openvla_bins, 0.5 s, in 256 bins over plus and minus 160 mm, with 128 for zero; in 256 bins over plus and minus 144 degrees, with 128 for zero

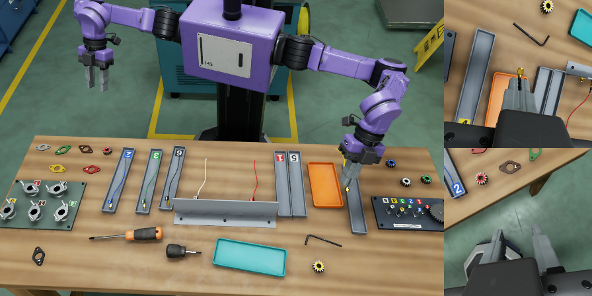R -401 -201 1186, -13 85 50, -94 -27 22, 38. L 332 85 977, -22 86 47, -97 -15 -19, 3. Base. Camera 950, 0 -63 -78

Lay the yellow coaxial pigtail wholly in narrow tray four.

128 128 128 128 128 128 103 150 162 125 129 130 127 0 128 128 128
